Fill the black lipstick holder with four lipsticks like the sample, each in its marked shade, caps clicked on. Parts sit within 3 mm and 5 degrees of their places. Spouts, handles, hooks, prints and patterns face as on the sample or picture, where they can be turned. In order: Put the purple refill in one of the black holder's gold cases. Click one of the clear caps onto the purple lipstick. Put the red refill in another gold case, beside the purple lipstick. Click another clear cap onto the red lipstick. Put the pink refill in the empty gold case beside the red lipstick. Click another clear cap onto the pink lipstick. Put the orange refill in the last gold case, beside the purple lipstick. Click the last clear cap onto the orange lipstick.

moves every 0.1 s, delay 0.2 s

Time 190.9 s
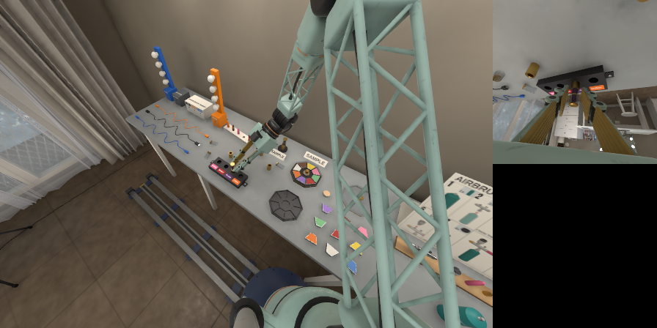C554 R485676373434570472539500408034e543508350

R512474507501501498500
R517466514502502496500
R518470525503505492500
R516484539504510486500
R513497548505513481500
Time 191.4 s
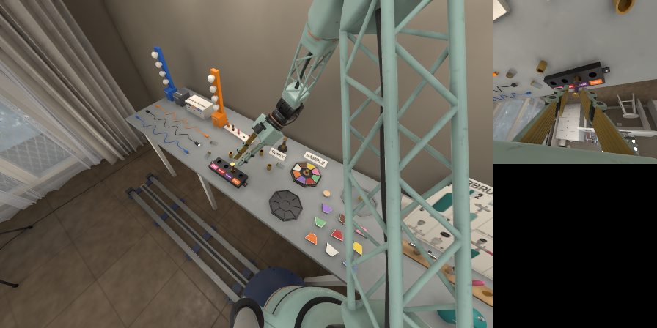C554 R490664378437574476536501407034e546499344

R512503552505514478500
R511504551505514478500
R509504547504513479500
R508504543504512481500
R507505542504512481500
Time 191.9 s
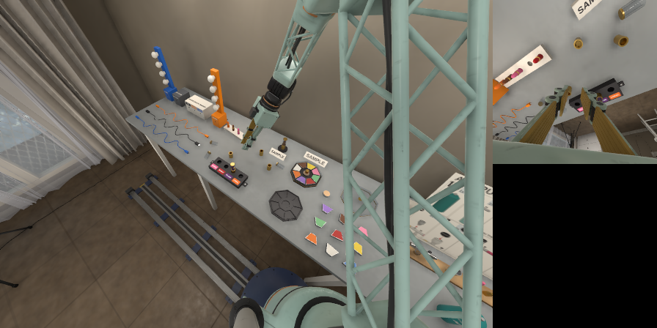C554 R498663402461592493514498401034e540491337

R506505541503511482500
R506504540502511482500
R507506536501510483500
R505507530501509486500
R503511519502505491500
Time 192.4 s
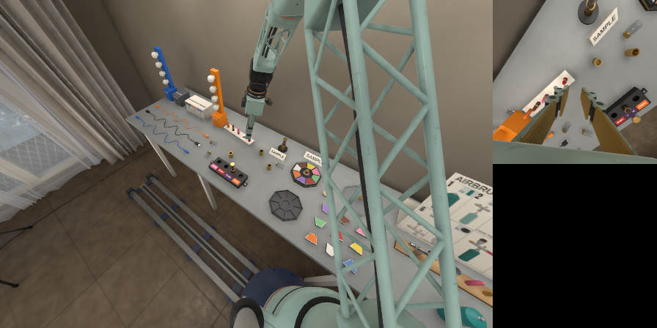C554 R502664424489599499494498400034e528497340

R501514507502502496500
R500511501
hold
hold
hold
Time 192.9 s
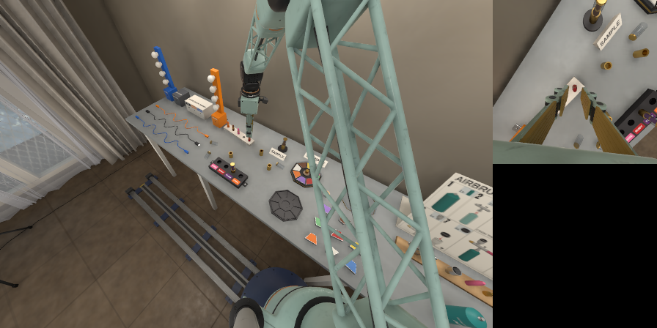C554 R503669430500600499487499401034e522505345

R500508500
R500515501
R500522501
R500523500
R500519500
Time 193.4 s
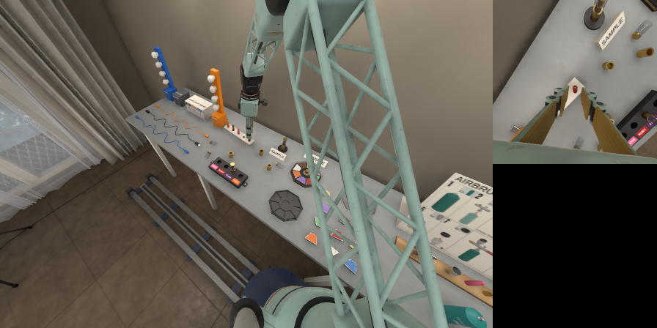C554 R503673431500600500487500401034e522506346

R500511500
R500504500
hold
hold
hold
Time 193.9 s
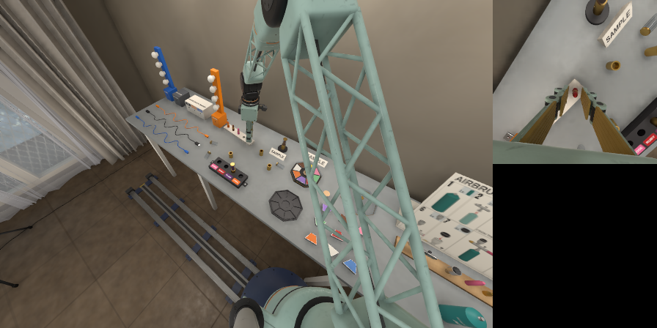C554 R503680431500600500487500401034e521511350

R500500500500500500466
hold
hold
hold
hold
hold
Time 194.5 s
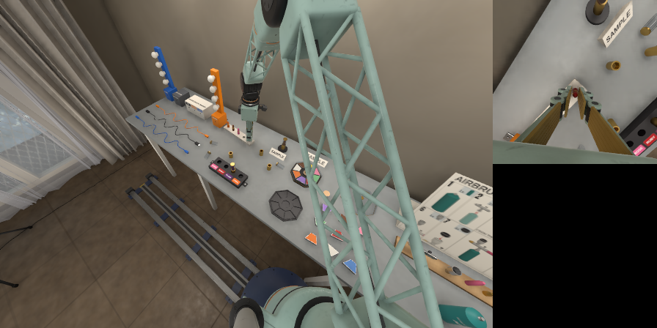C554 R503680431500600500487500401014e521511350

R500498500
R500491500
R501484498
R505484493500504500500
R510488486500509500500
